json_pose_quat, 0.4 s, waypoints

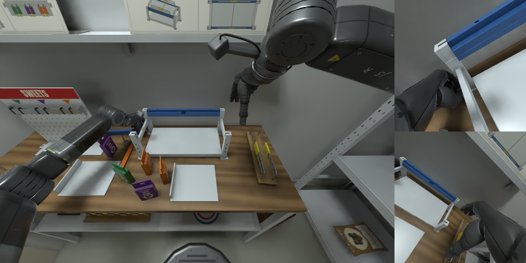R 455 -118 310, 0 0 -100, 100 0 0, 96, tips 15 -12 123, 21 106 124, 4 106 125, -13 107 122, -28 104 102. L 657 293 28, 1 -16 -99, -100 -3 -1, 0, tips 17 -51 120, 15 -78 125, 6 -46 66, -10 -42 57, -22 -41 51. Base. Head 0 37. Camera 130 1 523, 73 0 -68, 0 -100 0
{"right": {"position": [0.455, -0.118, 0.310], "rotation": [0.001, -0.707, -0.707, 0.001], "gripper": 0.096, "thumb": [0.015, -0.012, 0.123], "index": [0.021, 0.106, 0.124], "middle": [0.004, 0.106, 0.125], "ring": [-0.013, 0.107, 0.122], "little": [-0.028, 0.104, 0.102]}, "left": {"position": [0.657, 0.293, 0.028], "rotation": [0.054, 0.714, -0.696, 0.061], "gripper": 0.000, "thumb": [0.017, -0.051, 0.120], "index": [0.015, -0.078, 0.125], "middle": [0.006, -0.046, 0.066], "ring": [-0.010, -0.042, 0.057], "little": [-0.022, -0.041, 0.051]}, "base": [0.000, 0.000, 0.000], "head": [0.000, 0.650]}

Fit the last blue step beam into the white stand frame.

{"right": {"position": [0.456, -0.117, 0.310], "rotation": [0.001, -0.707, -0.707, 0.000]}, "left": {"position": [0.657, 0.311, 0.058], "rotation": [0.022, 0.717, -0.696, 0.024], "gripper": 0.054, "thumb": [0.015, -0.002, 0.125], "index": [0.015, -0.104, 0.125], "middle": [0.006, -0.044, 0.073], "ring": [-0.010, -0.041, 0.065], "little": [-0.021, -0.039, 0.057]}, "head": [0.000, 0.649]}
